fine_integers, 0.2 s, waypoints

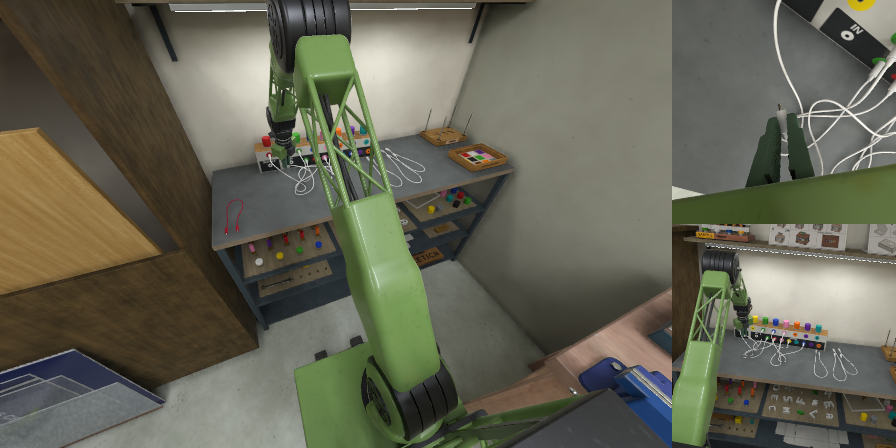R 956 90 105, 23 2 -97, 66 -74 14, 10. Base. Camera 17 168 647, 67 -23 -71, -32 -95 0
95641,8956,10497,28483,11121,3455,1019,0,0,0

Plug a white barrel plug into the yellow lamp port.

101035,8296,11115,30242,2941,5805,41,-10,2,0
